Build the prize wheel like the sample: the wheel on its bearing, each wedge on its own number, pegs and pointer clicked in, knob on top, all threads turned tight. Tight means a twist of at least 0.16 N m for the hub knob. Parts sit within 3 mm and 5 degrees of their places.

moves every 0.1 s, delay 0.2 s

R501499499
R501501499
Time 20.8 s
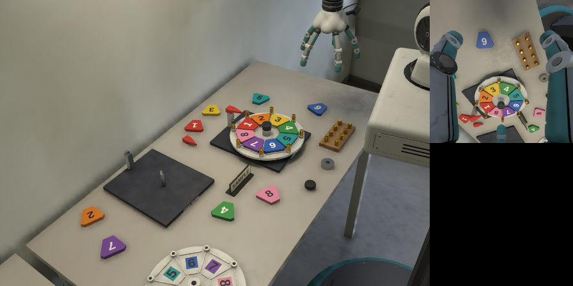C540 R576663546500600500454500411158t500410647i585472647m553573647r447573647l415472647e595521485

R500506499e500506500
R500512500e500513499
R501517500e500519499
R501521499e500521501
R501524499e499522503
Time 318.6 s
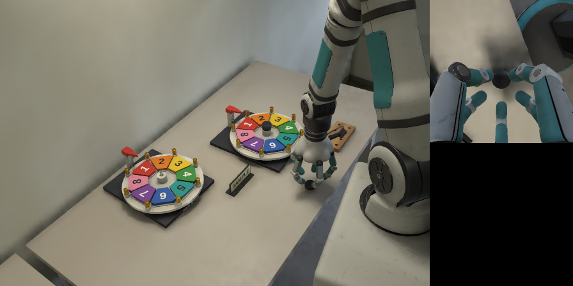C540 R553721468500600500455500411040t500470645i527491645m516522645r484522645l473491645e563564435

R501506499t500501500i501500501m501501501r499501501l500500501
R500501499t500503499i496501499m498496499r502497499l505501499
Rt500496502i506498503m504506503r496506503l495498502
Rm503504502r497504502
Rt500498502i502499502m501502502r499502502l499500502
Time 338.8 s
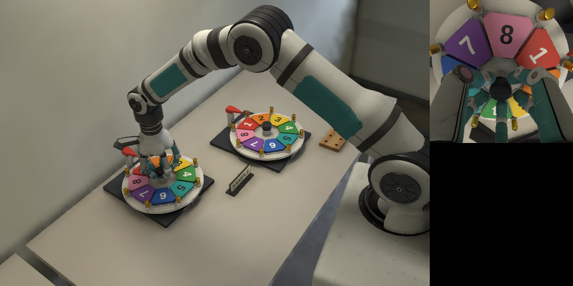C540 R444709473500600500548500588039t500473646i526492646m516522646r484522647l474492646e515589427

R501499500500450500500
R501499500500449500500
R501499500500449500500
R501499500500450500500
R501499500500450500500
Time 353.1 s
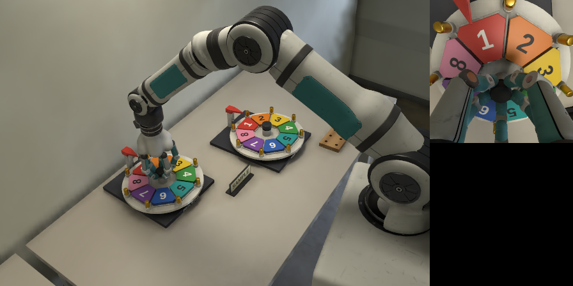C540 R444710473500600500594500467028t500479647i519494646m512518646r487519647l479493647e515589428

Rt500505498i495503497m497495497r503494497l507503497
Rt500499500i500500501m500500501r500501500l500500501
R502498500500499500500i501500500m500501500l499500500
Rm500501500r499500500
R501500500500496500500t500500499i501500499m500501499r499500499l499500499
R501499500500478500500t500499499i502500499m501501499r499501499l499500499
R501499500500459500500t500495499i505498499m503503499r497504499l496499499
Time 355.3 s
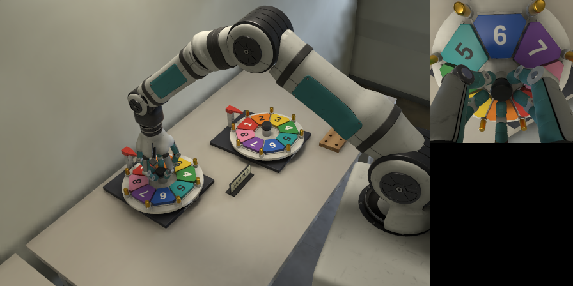C540 R444709473500600500420500560039t500473646i526491646m516522646r484523647l474491646e515589427

R501499500500448500500
R501499500500448500500
R501499500500448500500
R501499500500448500500
R501499500500451500500
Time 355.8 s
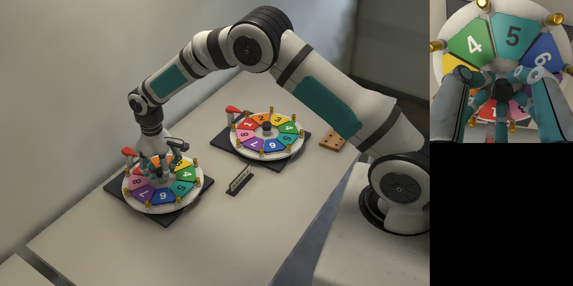C540 R444709473500600500407500464039t500473646i526491646m516522646r484523647l474491646e515589427

R501499500500469500500
hold
hold
hold
Rt500503500i498501500m499498500r502497499l503501500
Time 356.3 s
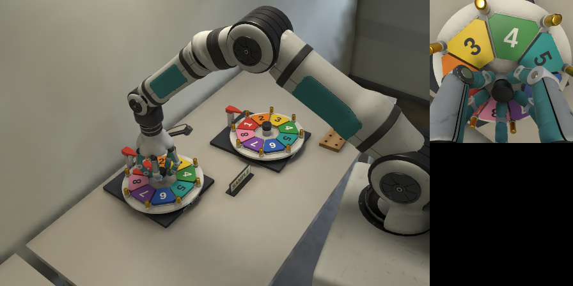C540 R444709473500600500441500419039t500473646i526491646m516522646r484523647l474491646e515589427

Rt500504500i496501500m498496500r503495499l504502500
Rt500504500r503496500
R501499500500505501500t500504500i496501500m498496500r503496500l504502500
R501499500500523501500t500504500i496502500m501500500r500501500l504501500
R501499500500541500500t500504500i501501500m500501500l505501500
R501499500500550500500t500501500i498502499m497498499r502496499l503500499
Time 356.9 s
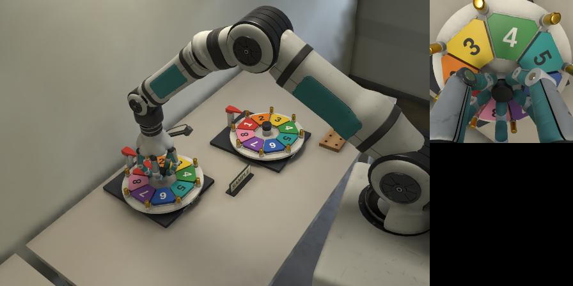C540 R444709473500600500434500425031t500478646i523492647m515519647r486519647l478493647e515589427

R501500500500552500500t500505497i491504496m492492496r506491496l508502496
R501500500500552500500t500508495i485505492m489487492r509487493l513503493
R501499500500552500500t500510494i484506491m489486491r509487492l514504492
R501499500500553500500m490487492r509489493
R501498501500553501500i485506492
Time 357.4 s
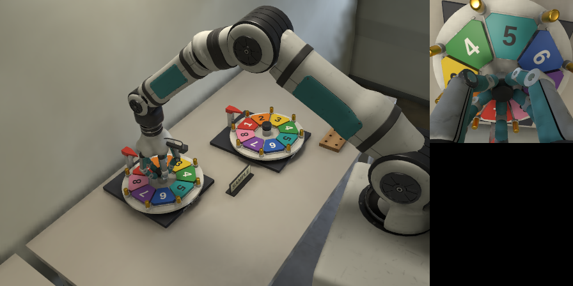C540 R444710473500600500400500510027t500479646i522492646m514518646r487517646l480494646e515589427

R501498501500552501500i486505493m490488493
R500498501500552500500
R500498501500553500500
R500498501500553501500
R501498501500552501500
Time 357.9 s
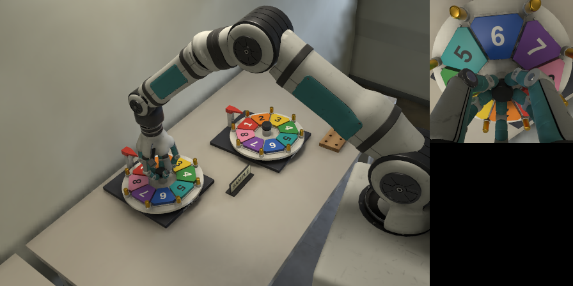C540 R444710473500600500455500589027t500479646i521492646m515517646r488517646l480494646e514589427

R501498501500552500500i486507493m489490493l514503493
R500498502500553500500i486509492m487491492l514501493
R500498502500553500500m485493493r505488494
R501499500500500500500i488512493m483494493r503487494l513499494
Ri492513494m482496494r500484494l515494494
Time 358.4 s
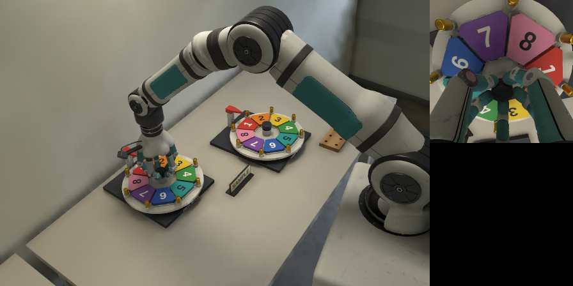C540 R444710473500600500550500587028t500478646i519488646m519514646r492520646l480497645e514589427

hold
Rm486493493r504485493l517497492
hold
hold
R503499500500504500500
R503499500500509500500i492511494m485493493r504484492l517496492
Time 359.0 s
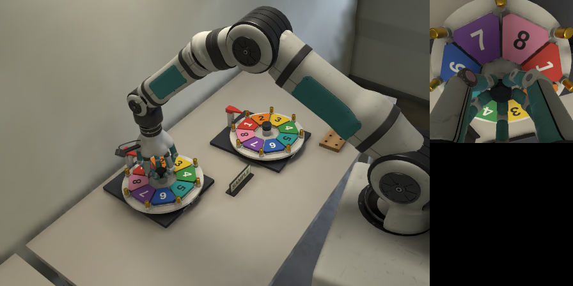C540 R443710473500600500541500591028t500478646i518491645m515516646r489519646l479495646e514589427

R503499500500512500500
R503499500499511500500i492512494m485494493r502483492
R503499500499508500500i492513494m489492493r501483493
R503499500500504500500
Ri492514494m489492494r499482493
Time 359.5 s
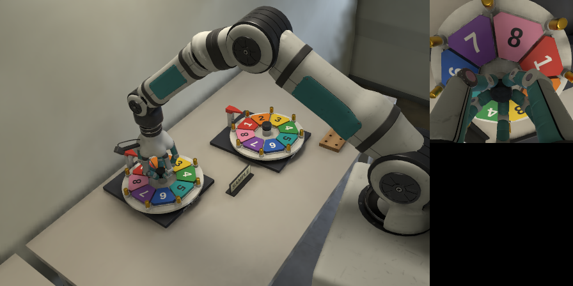C540 R444710473500600500554500584027t500478646i518490645m512517646r491519646l479494646e514589428

hold
R501499500500500500500
hold
Ri492514494m490492494l517495493
hold
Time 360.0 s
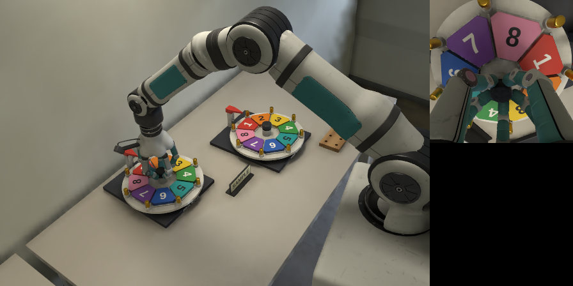C540 R444710473500600500555500584027t500478646i519491646m512517646r490519646l479493646e514589427

hold
R502499500500502500500t500506497i495505497m494495497r501491497l509499496
R503499499500503500500t500501500i499501500m499500500r500499500l501500500
Rt500499500i501500500m500501500r499500500l499500500
Rr499500500
Rt500499499i501501499m499501499r498500499l499499499
Rm500501499
Rt500496500i504500500m502504500r496503500l496498500
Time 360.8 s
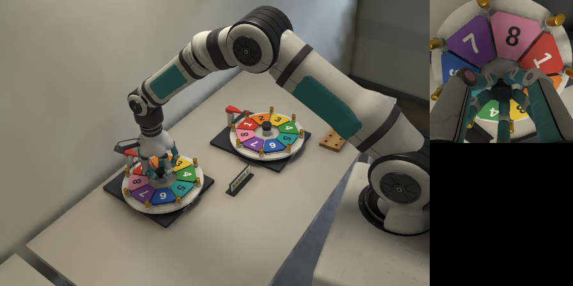C540 R444710473500600500557500582031t500476646i521489646m514519646r491521646l478494646e515589427

R501498500t500494500i506501500m503505500r493504500l495498500
R501492500i507501501r494503501l495498501
R501486501i504501501r496501501
R501485500t500500501
R501485500
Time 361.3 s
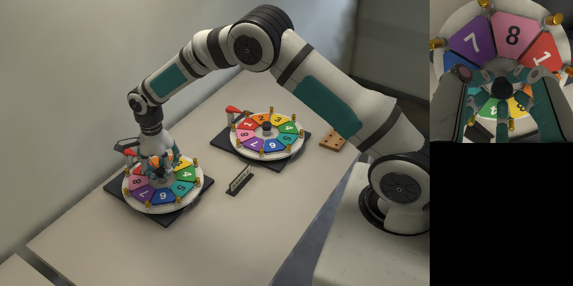C540 R444707473500600500557500582043t500470646i528490647m517523646r484524646l473491646e515587427

R501478500
R503468499
R506455497
R510448494
R516451490
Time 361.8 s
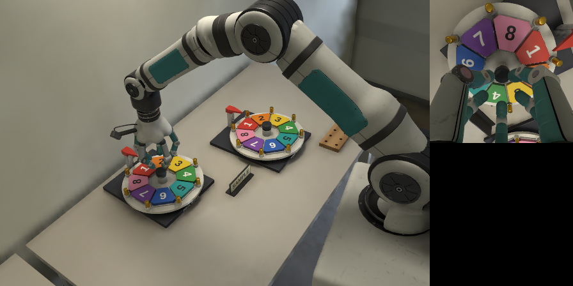C540 R445692472500600500557500582043t500471647i528491647m517524646r483524647l473491647e520580424

R522461486499499500500
R520476487
R514490491
R507498496
hold
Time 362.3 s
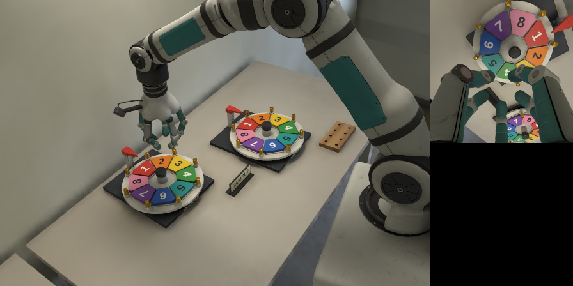C540 R454675466500600500556501583043t500471647i528491647m517524646r483524647l473491647e531567417

hold
hold
hold
hold
hold
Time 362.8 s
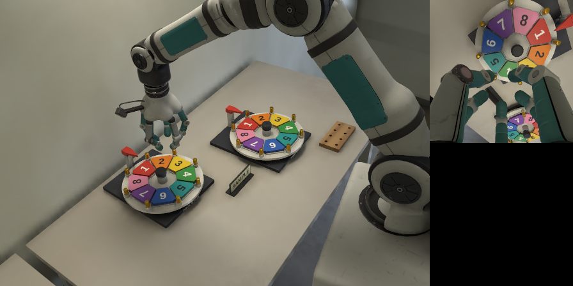C540 R454675466500600499556501583043t500471647i528491647m517524646r483524647l473491647e531567416

hold
hold
hold
hold
hold
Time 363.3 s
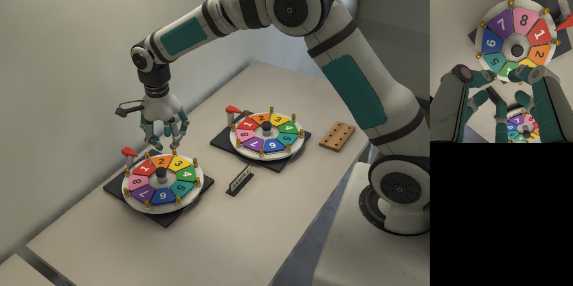C540 R454675466500600499556501583043t500471647i528491647m517524646r483524647l473491647e531567416

done
